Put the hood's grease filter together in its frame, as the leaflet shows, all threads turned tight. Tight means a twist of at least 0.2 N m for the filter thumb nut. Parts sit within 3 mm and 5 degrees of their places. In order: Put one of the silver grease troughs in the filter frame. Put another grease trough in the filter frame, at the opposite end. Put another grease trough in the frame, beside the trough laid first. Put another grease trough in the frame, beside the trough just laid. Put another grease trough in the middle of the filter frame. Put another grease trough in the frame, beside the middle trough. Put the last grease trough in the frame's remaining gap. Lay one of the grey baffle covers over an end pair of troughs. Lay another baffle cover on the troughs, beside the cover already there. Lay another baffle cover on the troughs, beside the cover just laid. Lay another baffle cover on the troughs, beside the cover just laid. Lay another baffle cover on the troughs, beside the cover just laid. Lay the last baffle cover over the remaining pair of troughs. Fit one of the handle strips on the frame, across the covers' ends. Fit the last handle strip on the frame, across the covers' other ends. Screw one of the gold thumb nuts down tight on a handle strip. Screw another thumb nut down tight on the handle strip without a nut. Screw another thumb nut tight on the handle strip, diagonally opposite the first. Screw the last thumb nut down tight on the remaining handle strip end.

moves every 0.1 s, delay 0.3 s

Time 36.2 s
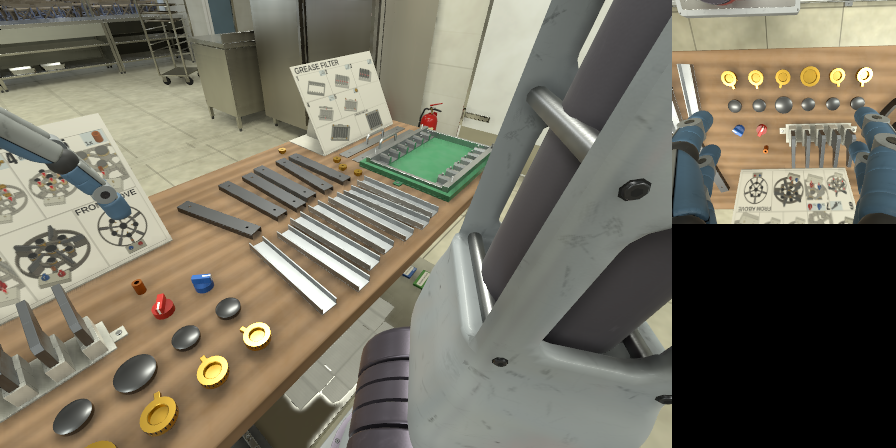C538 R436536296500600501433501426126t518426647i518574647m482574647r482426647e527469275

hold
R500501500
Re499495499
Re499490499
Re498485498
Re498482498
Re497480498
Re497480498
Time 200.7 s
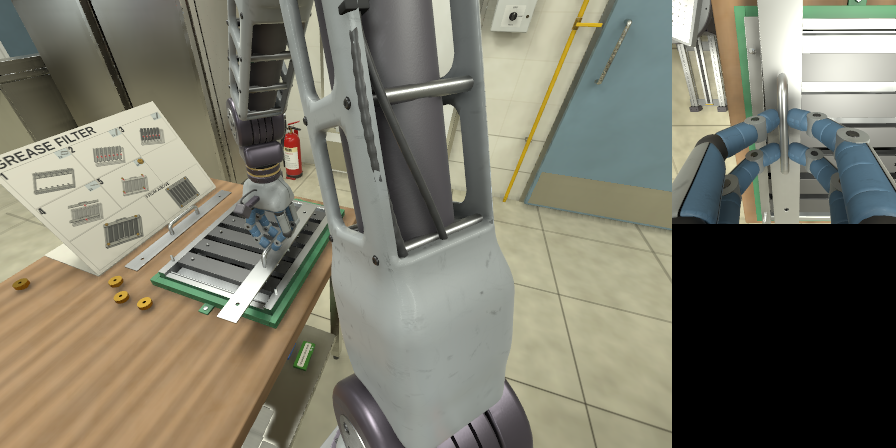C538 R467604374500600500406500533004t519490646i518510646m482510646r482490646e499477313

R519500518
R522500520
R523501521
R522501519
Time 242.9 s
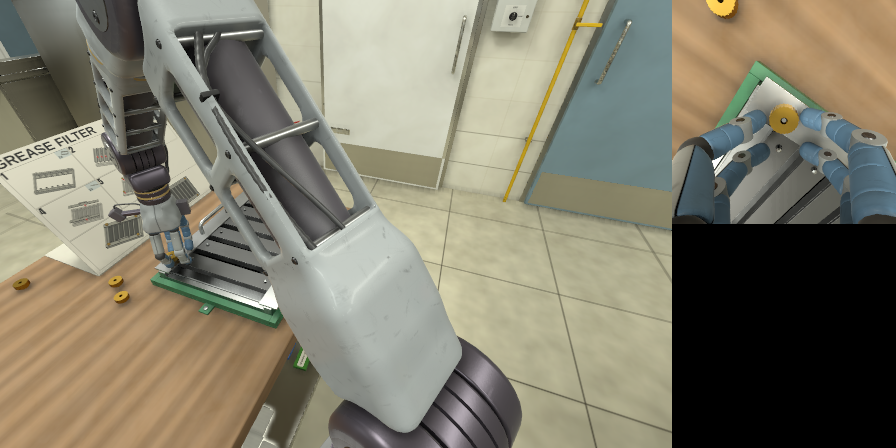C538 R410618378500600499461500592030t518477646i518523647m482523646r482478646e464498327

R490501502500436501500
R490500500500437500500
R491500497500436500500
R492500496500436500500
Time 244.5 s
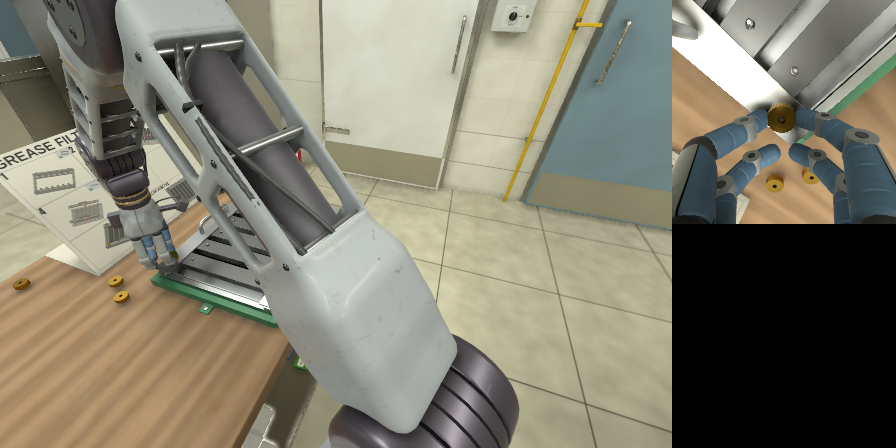C538 R402618375500600500534500406020t518481646i518516646m482506642r482494642e460500325

R506499508500564500500
R507499506500564500500t501529485i500460476m500475484r500525484
R508499504500563500500t501528487i500462478m500476486r500523486
R509499503499563499500t501526487i500464479m500478487r500522487
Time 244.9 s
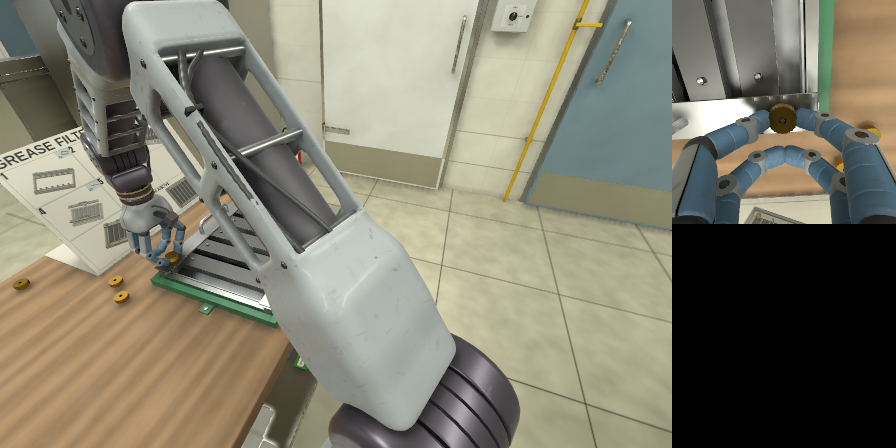C538 R402618379500600500450500413018t518482645i518516646m482505641r482495641e460502328

R510499500499563499500t500525488i500465480m500479488r500521488
R510500498499564500500t500524489i500466482m500480489r500519489
R509499496500564500500t500523490i500468483m500482490r500518490
R508499494500563499500t501522491i500469484m500483491r500517491
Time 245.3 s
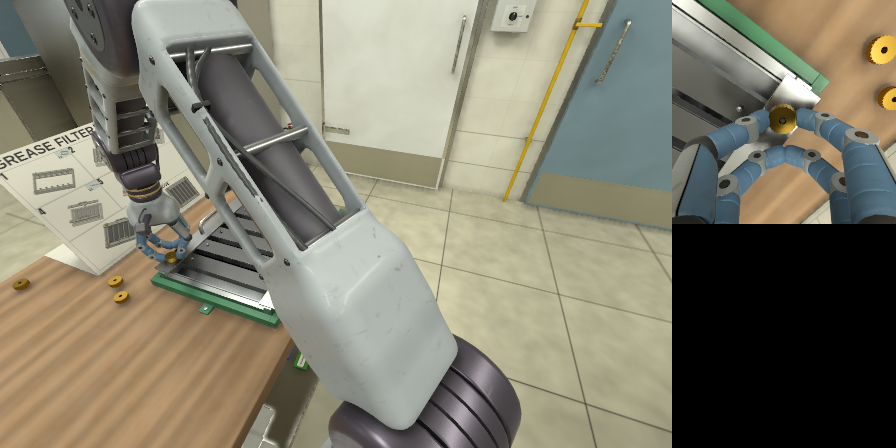C538 R405618381500600500401500484018t518482646i518517646m482505641r482495641e462502329

R507499492500563499500t501521491i500470485m500484492r500516492
R505500491499563500500t500520491i500471486m500485492r500514492
R503500490499563500500t500518492i500473487m500487493r500513493
R501500490499563500500t500517494i500475489m500489495r500510495
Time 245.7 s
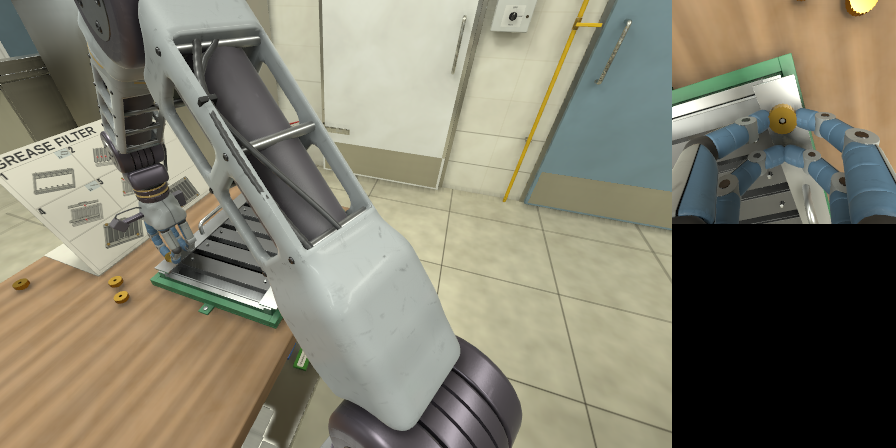C538 R409618380500600500425500566019t518482646i518517646m482505642r482495641e464500328

R499499490500563499500t501515494i500477490m500491496r500509496
R497500490500563499500t501514494i500479491m500492496r500508496
R494500491500563499500t500507497i500489496m500496498r500504498
R493500492500564500500t499500500i500499500m500499500r500501500
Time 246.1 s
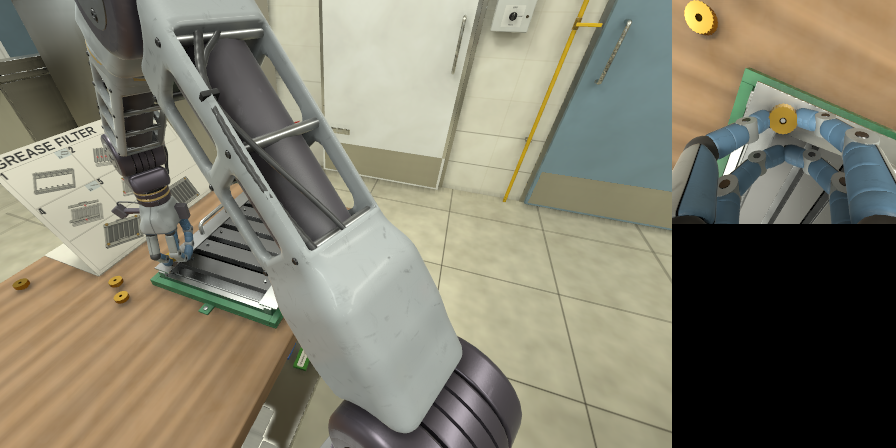C538 R411619377499600500504500600019t518482646i518517646m482506642r482495642e465498326

R494500494500548500500t500499500i500499500m500500499r500500499
Ri500499500m500501500r500499500
R502500501500489500500t500499499i500500499
R505500504500460500500t500498500i500500499m500501500r500499500
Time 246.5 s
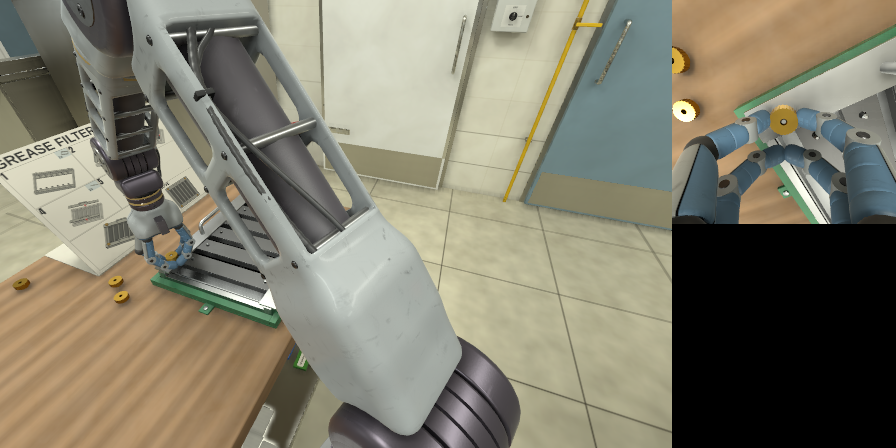C538 R409618373500600500580500560021t518482646i518519647m482506642r482494642e464497324

R506500507500442501500t500496500i500503499m500503500r500497500
R505501508500437501500
R504500507500452500500t500499500
R502500503500475500500m500507502r500492502
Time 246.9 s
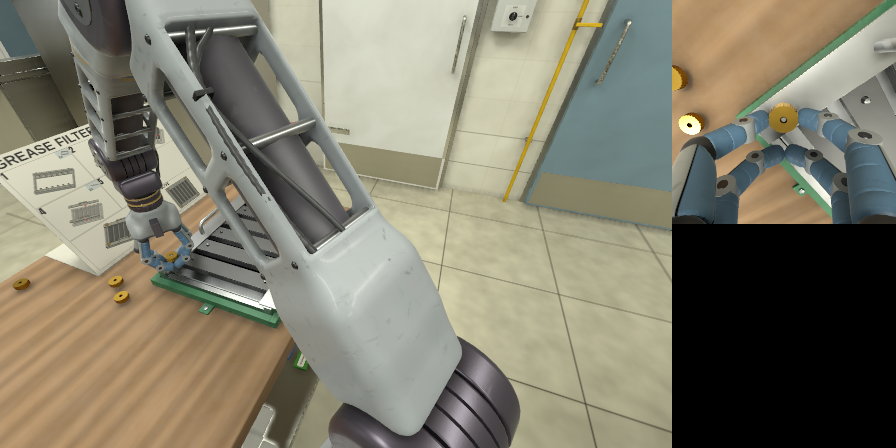C538 R409618373500600500577500564024t518480646i518520647m482508643r482493642e464497324

R500500501t501501500m500510503r500490503
Rm500510503r500490503
Rm500507502r500493502
Rt500501501i500499501m500501502r500499502
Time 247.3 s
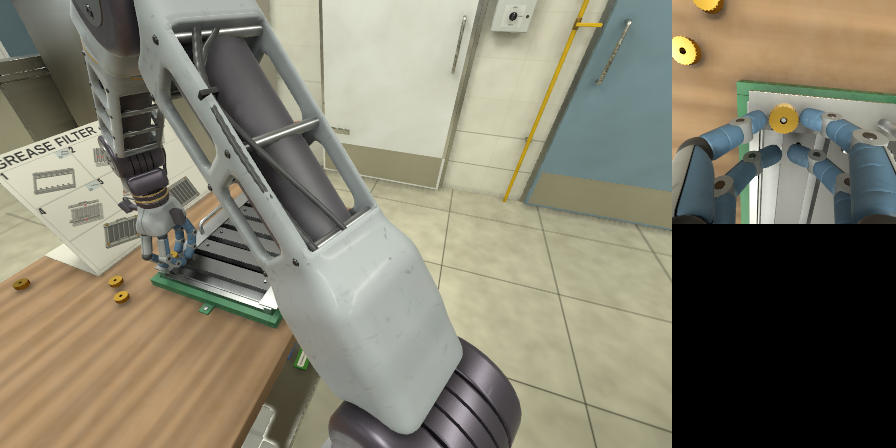C538 R411618376500600500522500597029t518477646i518523646m482511643r482489643e465497326

R500499500t500504500i500496500m500497501r500502501
R501498501500501500500
Rt500505500i500495500m500495500r500505500
R500500500500501500500t500500501i500495500m500496500
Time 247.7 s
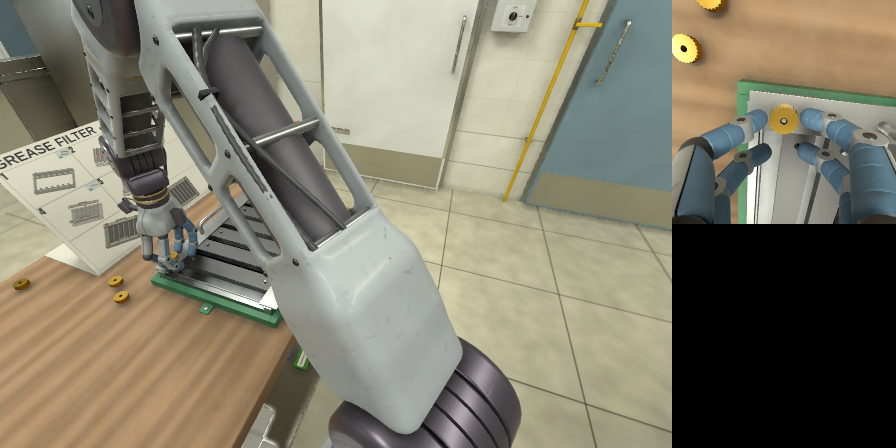C538 R411619376499600500522500598029t518478646i518523646m482521646r482479646e465497326

R500500500500501500500t500501500i500499500m500499500r500501500
R500500500t500515493i500480491m500481491r500519491
R500500500500501500500t500529485i500463478m500464478r500535479
R500500499500504500500t500536478i500454468m500458468r500542469
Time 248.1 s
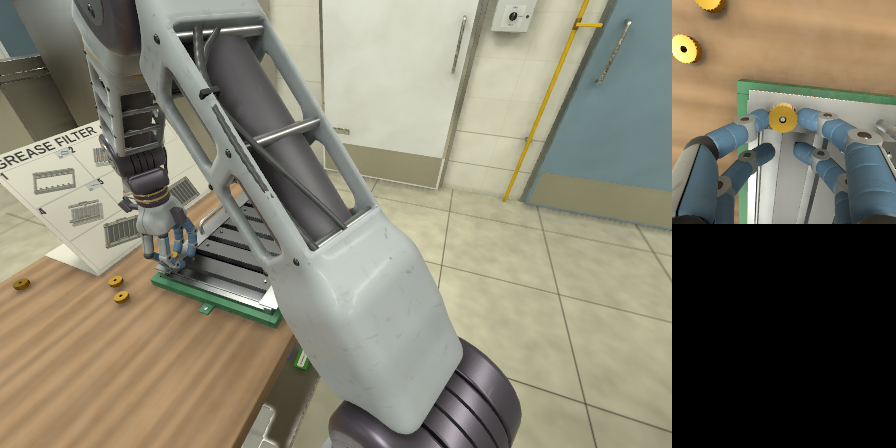C538 R411618376499600500523500597023t518480647i518519647m482516647r482484646e465497326

R499500498500516500500m500467475r500533476
R499499496500528499500t500535480i500454469m500466475r500533476
R498499495500534499500t500534480
R497499496500535500500
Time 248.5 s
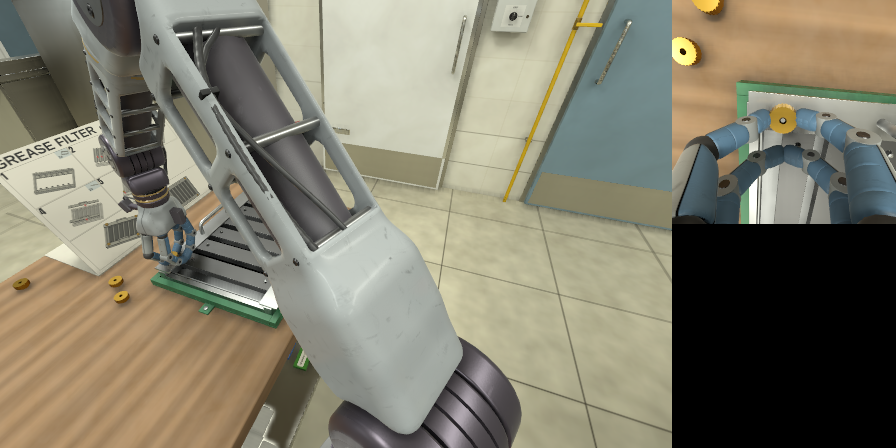C538 R411618376499600500525500597019t519482646i518517645m482504641r482495641e465497326

R497499497500535500500
R496499497500535500500
R496499497500535500500
R496499498500533500500
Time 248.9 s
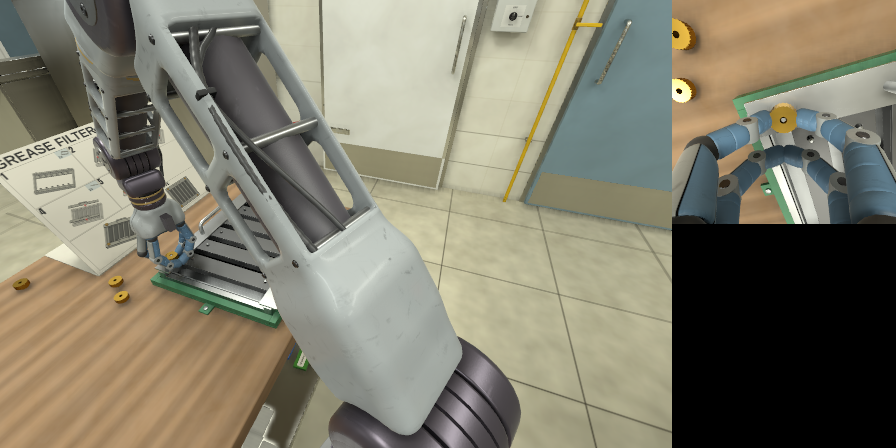C538 R410618374500600500563500578018t518483645i518517645m482504642r482495641e464497325

R497500499500521500500
R499500500500509500500
hold
hold
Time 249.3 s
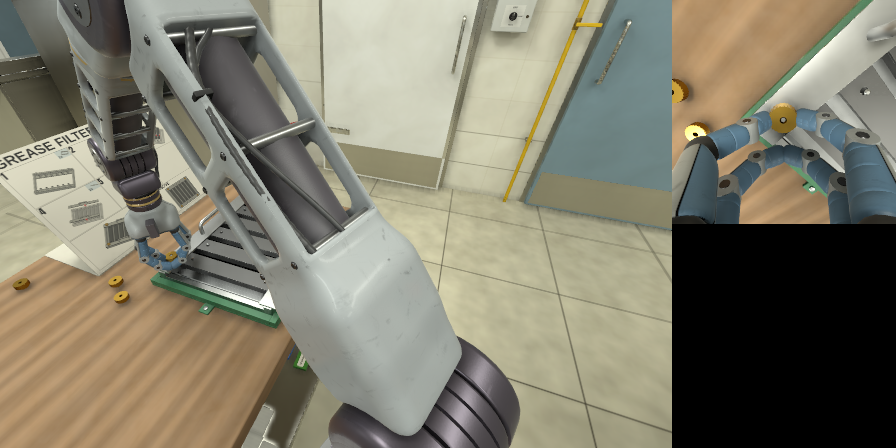C538 R408618373500600500591500541018t517483645i518517645m482504642r482495641e464497324

R500500500500500500500t502525488i499465481m500475484r500525485
R501499500500499500500t501508497i500489496m500492496r500508496
R501500500500499500500t500499500i500500501m500499500r500501500
R501500500500499500500i500501500m500501500r500500499
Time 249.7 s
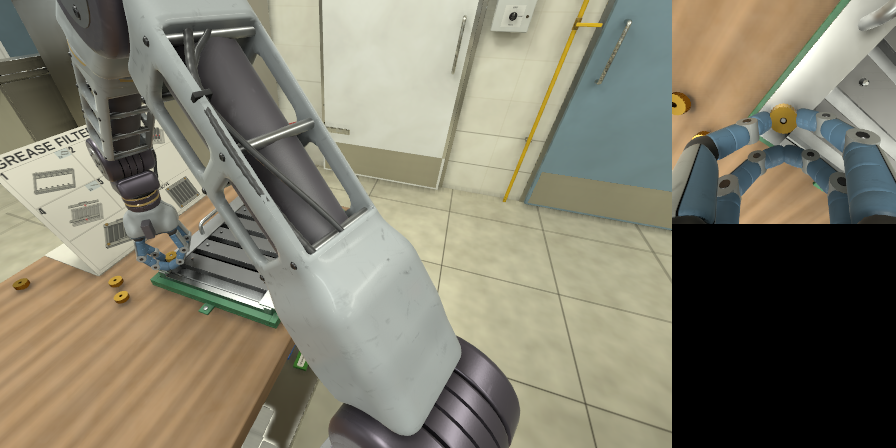C538 R408618373500600500594500535018t516483645i518517645m482504642r482495641e463497324

R500500500500498500500r500500499
R500498500500497500500t500500499i500500499m500500499r500500499
R500491500t500498500i500502500m500502500r500498500
R500482500500498500500i500501499
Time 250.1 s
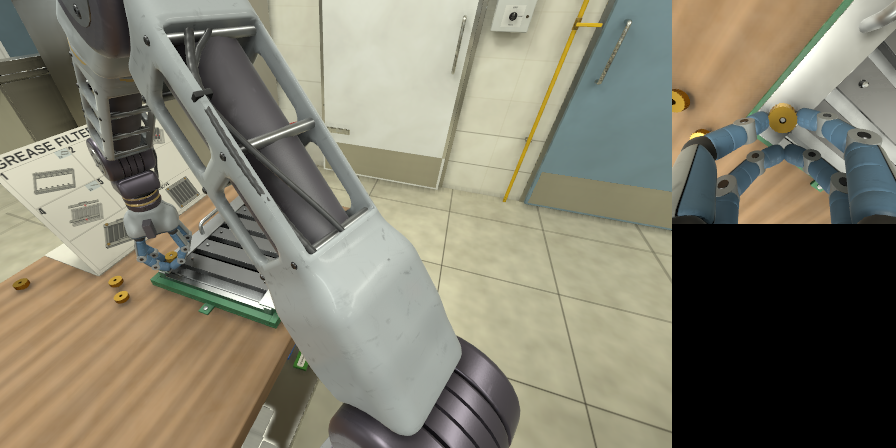C538 R408618373500600500593500538023t516480646i518519646m482506643r482493642e464497324

R496474498500489500500t501495501i500504500m500507502r500492502
R492472495500478500500t501496500m500513502r500488503
R488480493500467500500t501498501i500503501m500513503r500488504
R487492492500461500500m500511503r500491503
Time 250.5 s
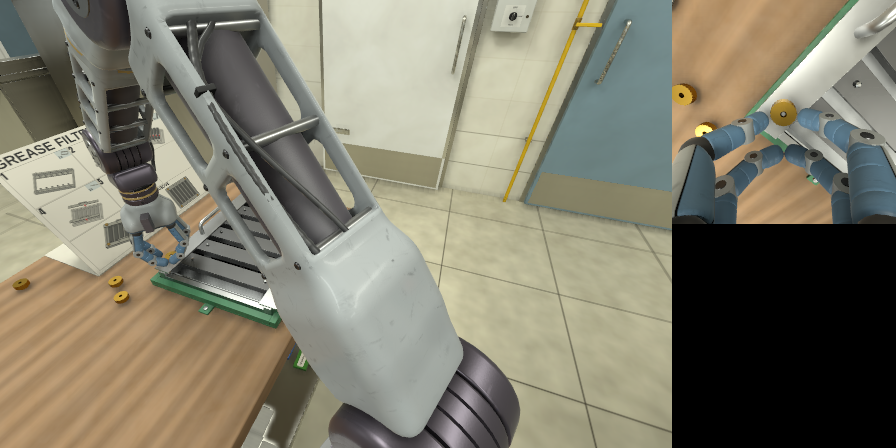C538 R408613373500600500591500542026t516479646i518521646m482508643r482491642e465496323

R486502491500457500500m500506502r500494502
R485505491500457501500t501500500
R485508491500457501500m500502500
R486508491500457500500
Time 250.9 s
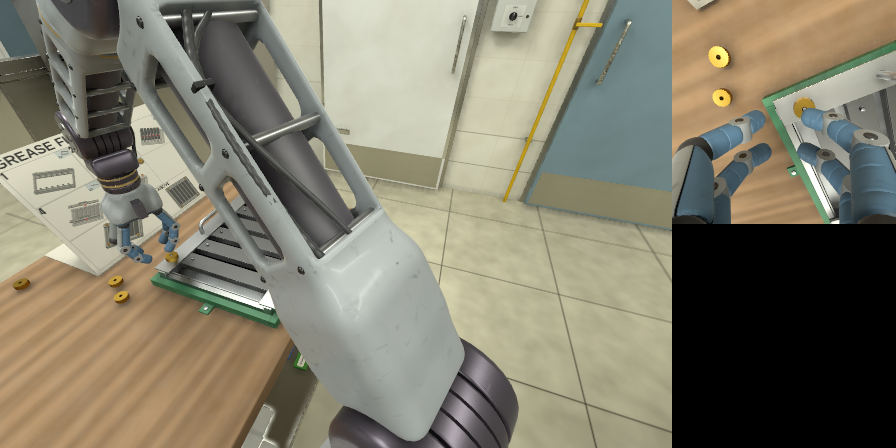C538 R403607370500600500562500579032t517476647i518524646m482522646r482478646e465494320

R486508490500456500500
R486508491500456500500
R486509491500457501500
R485509491500457501500
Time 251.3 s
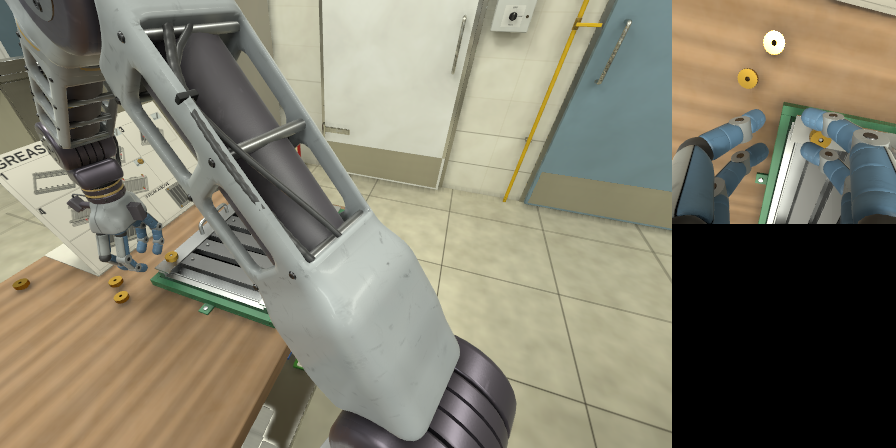C538 R397610366500600500506500600032t518476647i518524647m482524646r482476647e461496319

R486508491500459500500
R488508492500463500500
R490506493500471500500
R493504496500479501500
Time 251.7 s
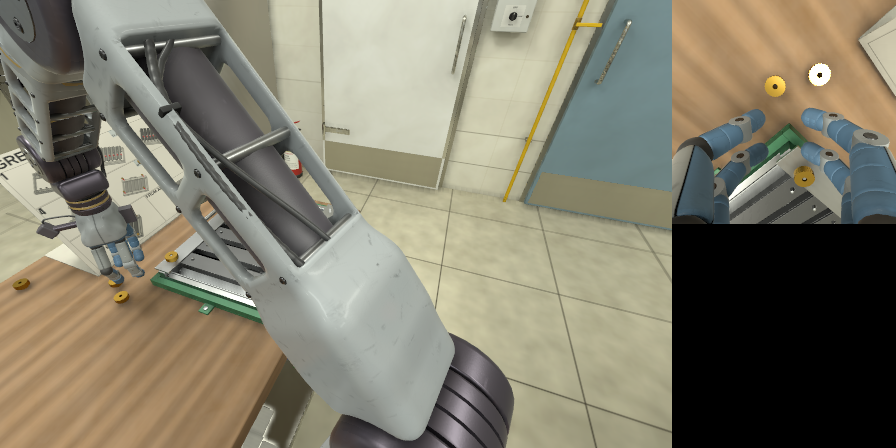C538 R391613362500600500447500585032t518476647i518524647m482524646r482476647e457499318

R497502498500489500500
hold
hold
hold
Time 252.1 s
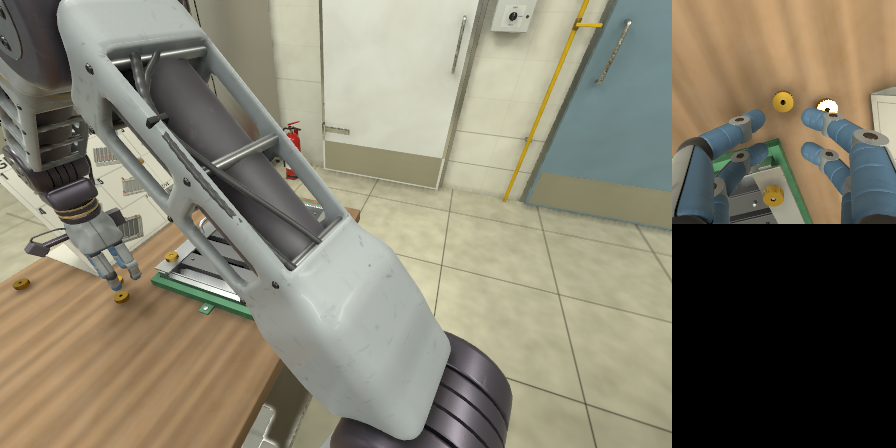C538 R388615360500600500420500560032t518476647i518524647m482524646r482476647e454501317

R500508500
R500517500
R500523500
R500523499t500502500i500498500m500499500r500502500
R500520499t500505500i500495500m500495500r500505500
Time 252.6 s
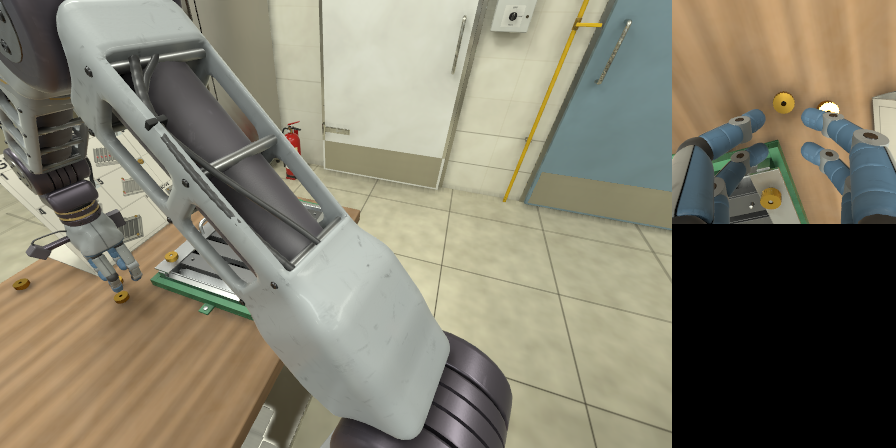C538 R388617360500600500419500559032t518476647i518524647m482524646r482476647e453501318

R500516500t500505500
R500509500t500505500i500495500m500495500r500505500
Rt500504499i500495499m500495499r500505499
R500501500t500512495i500482493m500483494r500518493
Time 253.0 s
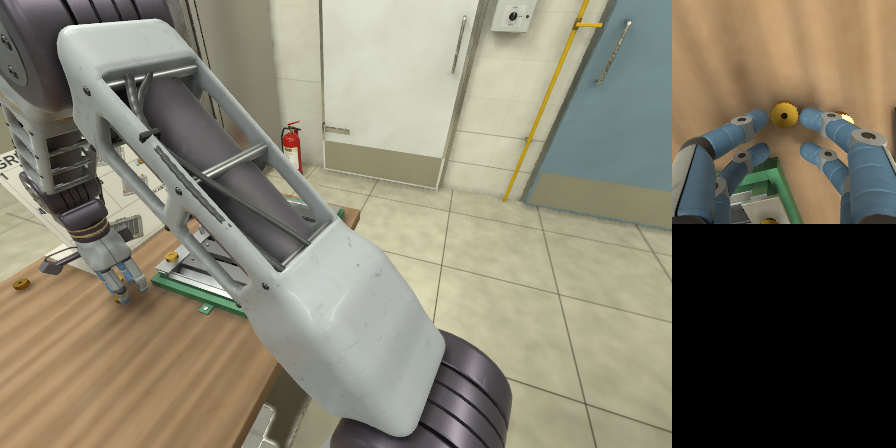C538 R388626360500600500419500559027t518479647i518522647m482522646r482479647e450505320

Rt500519491i500472487m500474488r500527487
Rt500517492i500475488m500480490r500520490
Rt500515494i500478491m500491496r500508496
Rt500512496i500482494m500496499r500504499
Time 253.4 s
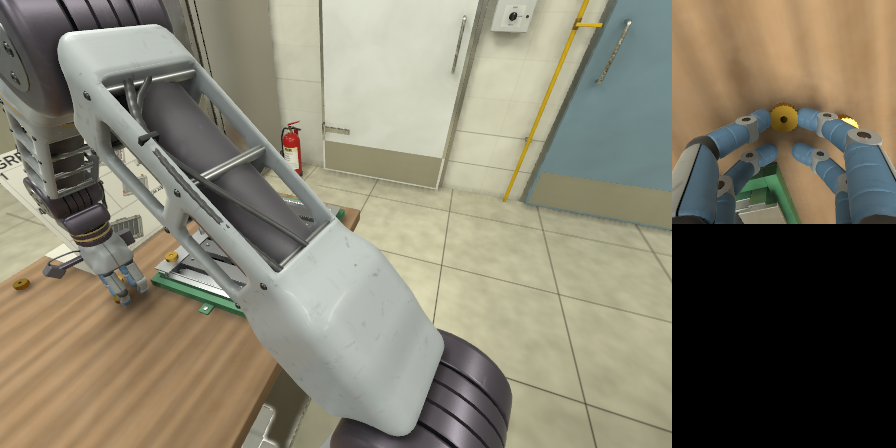C538 R388628360500600500419500559020t518482646i518518646m482511644r482491643e449506320

R500496500t500509498i500486496m500499501r500500501
R500488500t500508498i500487496m500501501r500499501
R500476500500499500500t500506498i500490497m500503501r500497501
R500463500t500505498i500492498m500505502r500495502
R509457499500491500500t500504498i500494498m500506501r500494502
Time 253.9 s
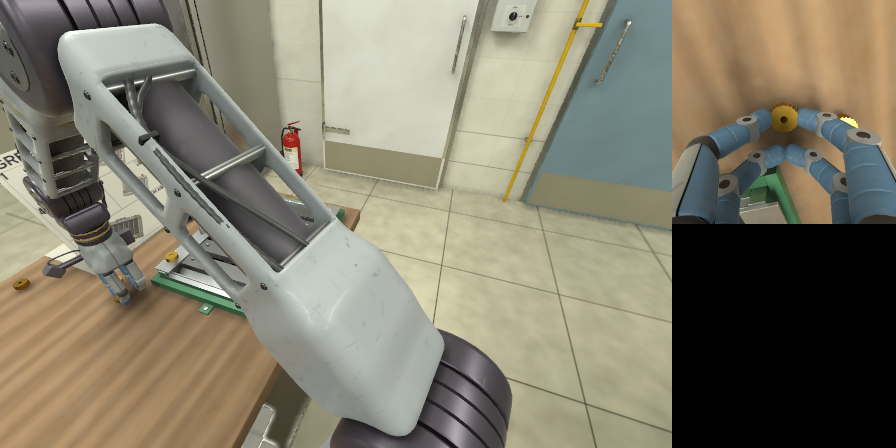C538 R388627360500600500419500559020t518482647i518518646m482507643r482494642e450506320

R524461498500476500500t500503499i500495499m500505502r500495502
R537473496500464500500i500496498m500504501r500496501
R543487496499459500500i500496499m500503501r500497501
R544496495499457500500
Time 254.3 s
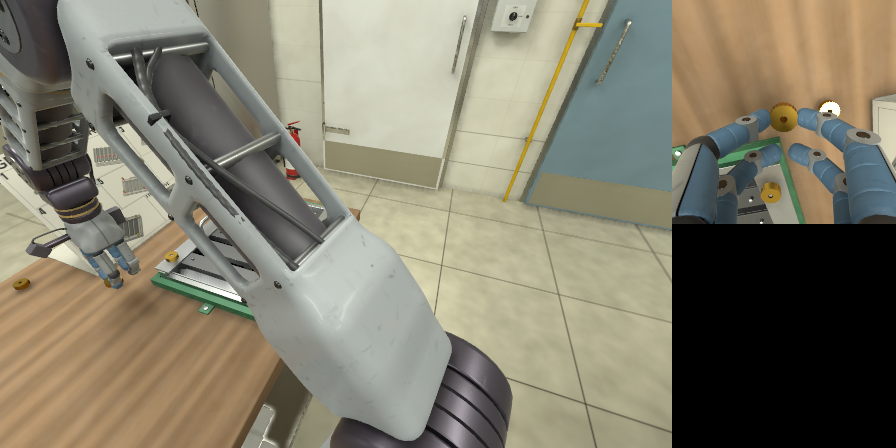C538 R390613359500600500414500552021t518482647i518519647m482512644r482489644e455500317

R545500496500456500500t500505499i500494498m500499500r500501500
R545499495500456500500t500506498i500492497m500497499r500503499
R545500495500456500500i500491497
R545499495500456500500t500504499i500493498m500499500r500501500
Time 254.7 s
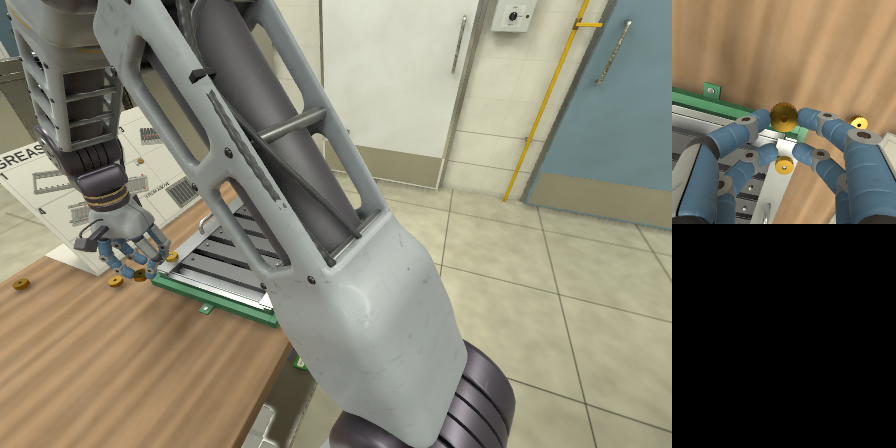C538 R407608358500600500400500496022t518482647i518519647m482516645r482486645e467490313

R545500495500456500500i500495499m500501501r500499501
R544500495500456500500t500503499m500503501r500498501
R544500495501456500500t500503499i500496499r500497501
R544500496501456500500t500502499i500496499
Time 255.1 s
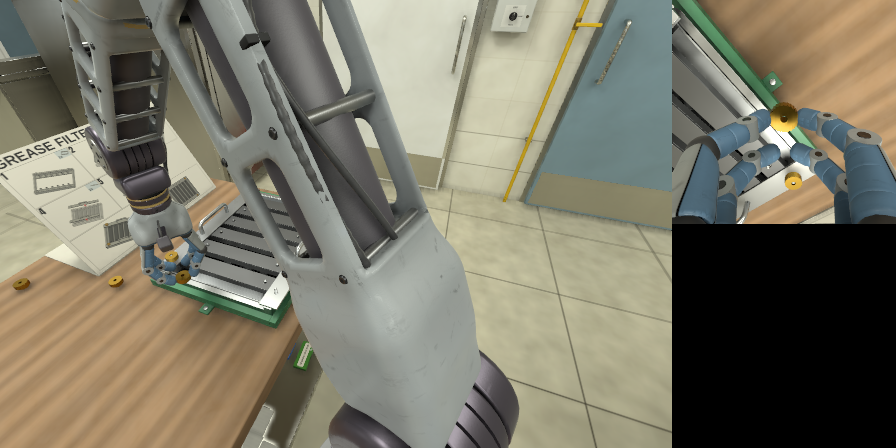C538 R426607356499600500421499439021t518482647i518519647m482513645r482488645e478483310

R545501496500455499500m500502500
R543504496500457499500i500497499r500498500
R541508495500459500500
R535510496500465500500t500504499i500494499m500498500r500502500
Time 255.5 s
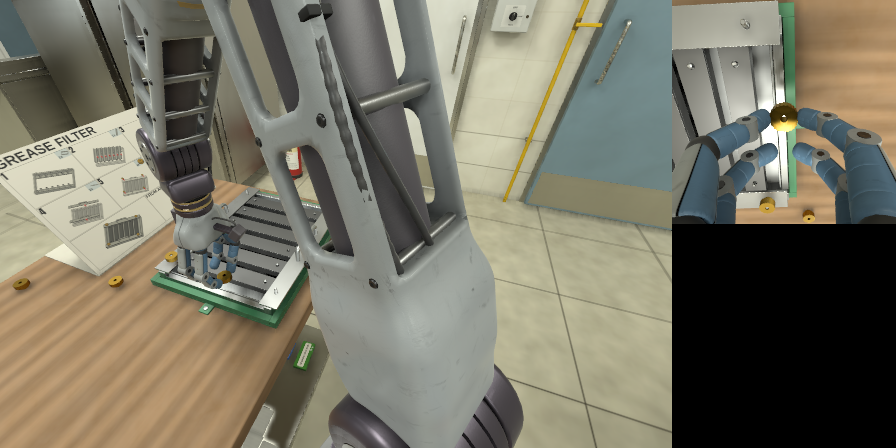C538 R444608354499600500471500404022t518481647i518519647m482516646r482485646e488478307

R526509497500474499500t500507498i500490497m500494498r500507498
R516506498501484499500t500509497i500487496m500491497r500509497
R507503499t500507498i500490497m500495499r500505498
Rt500505498i500492497m500500501r500499500
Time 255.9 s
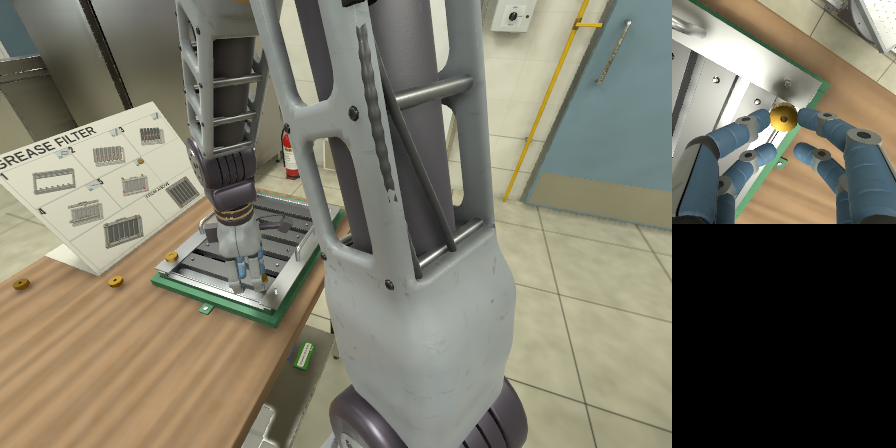C538 R459611352499600499523499403022t518482647i518519647m482516646r482485646e495475305

R499500500500500500500t500504499i500494498m500504502r500496502
Rt500503499i500495498m500505501r500495502
Ri500496499m500504501
Rt500503499m500504501r500497501
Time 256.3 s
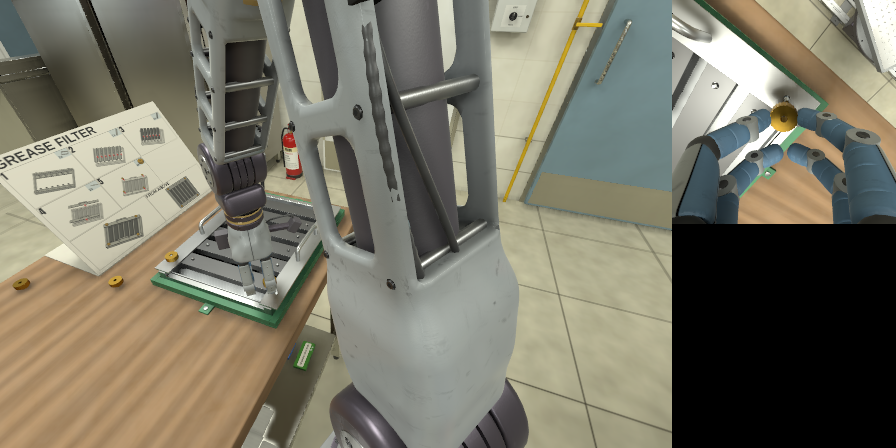C538 R462612351500600500533500406021t518482647i518519647m482511645r482491644e497475305

R503500501500499500500t500502499i500497499r500497501
R505500501
R506501500
R505503499500501500500m500501500
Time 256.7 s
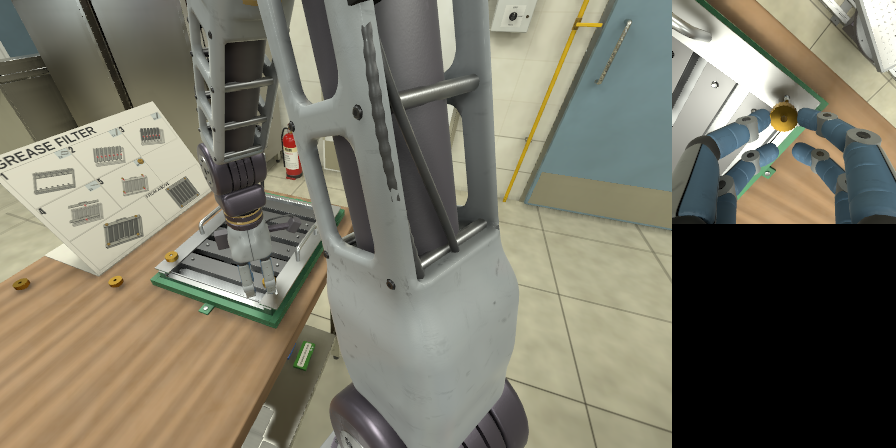C538 R462612351500600500533500406022t518482647i518519647m482516646r482486646e496475305

R503504500i500496499m500499500r500501500
R502505500t500504499i500494498m500498499r500502499
R501505500t500505499i500493498m500497499r500503499
R501505500i500494498r500502499
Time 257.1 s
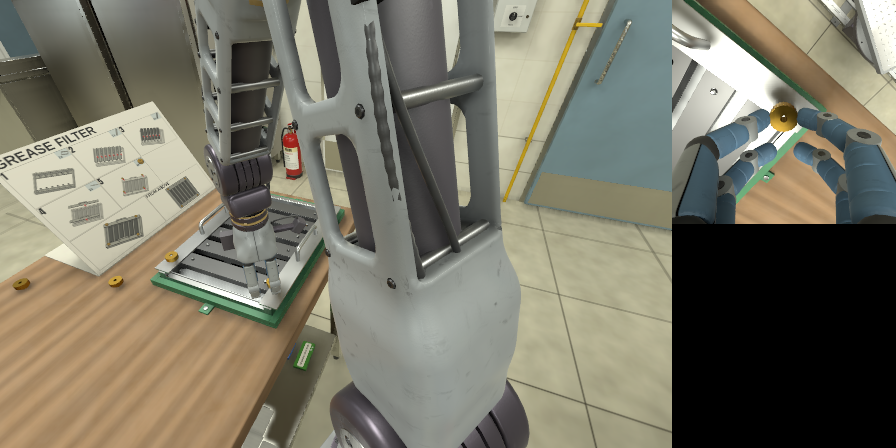C538 R464613351500600500533500406022t518481647i518519647m482517646r482485646e497475305

R500505500t500504499m500499500
R500506500t500503499i500495498m500501500r500499500
R500506500i500496499m500502501r500498501
R500505501500504500500t500504499i500494498m500501500r500499500
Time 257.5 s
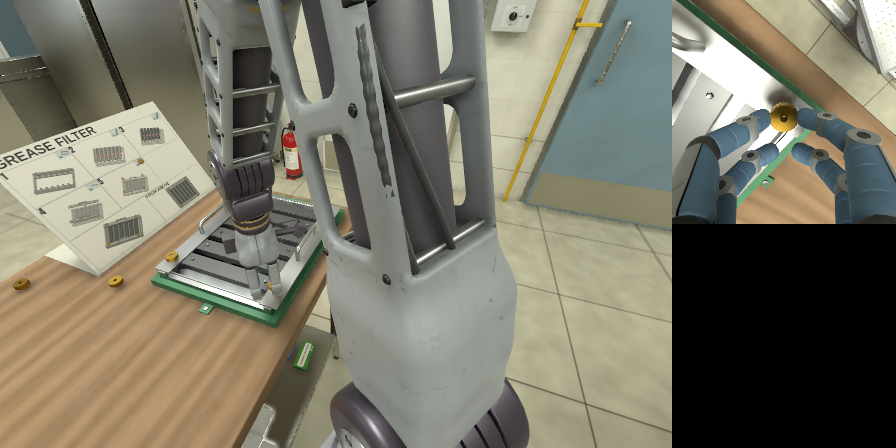C538 R465615351500600500533500406021t518482647i518519647m482515645r482487645e496476307

R499503504500525500500t500508497i500489496m500494498r500506498
R499501507500548500500t500512496i500482494m500488495r500512495
R501500509500560500500t500512495i500481493m500487495r500513495
R503500509500563499500
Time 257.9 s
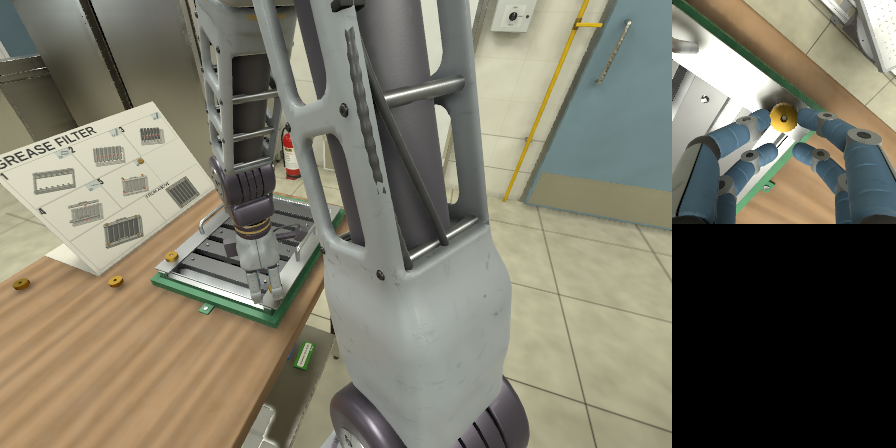C538 R465617352500600500528500404021t518482647i518519647m482516646r482486646e495476309

R505500509500563499500t500510497i500485495m500498500r500502500
R506500507500564500500t500508498i500487496m500501501r500499501
R508500505500564500500t500506498i500490497m500503501r500497501
R509500504500564500500t500505498i500492497m500504501r500496501
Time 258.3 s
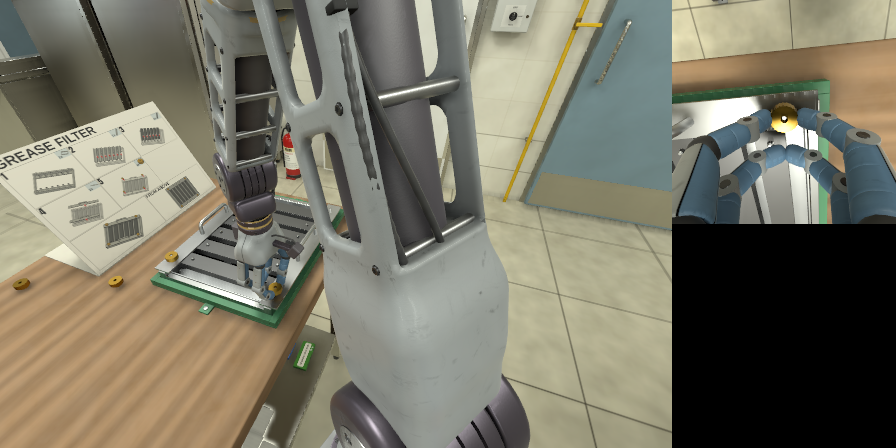C538 R465618355500600500448500414020t518483647i518519647m482507642r482495642e495477311

R509500502500563500500i500493498m500505502r500495502
R509500500500563500500t500504499i500494499m500505502r500495502
R509500498499563500500
R508500496500564500500i500493498m500501500r500499500
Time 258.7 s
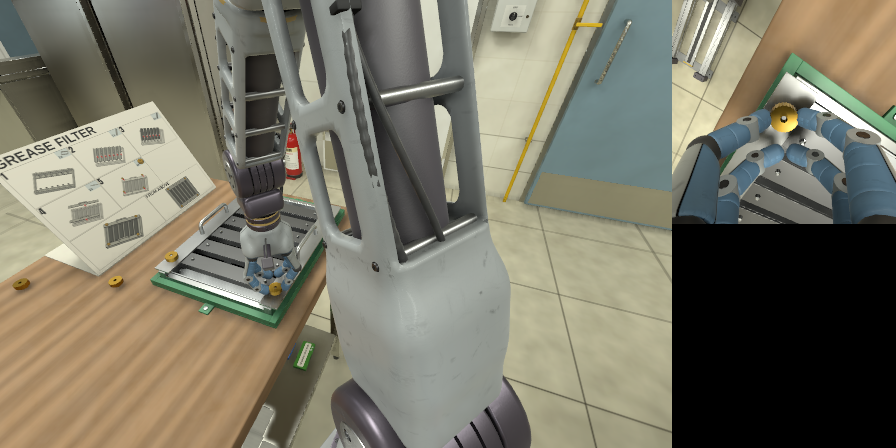C538 R468617357500600500401500486021t518482647i518519647m482510644r482491644e496477312

R507501494500564499500i500495498r500499500
R505500492500564499500m500501500r500499500
R504500491500564500500t501504499i500496499
R502500491500564500500t501505498i499495498m500500501r500501500
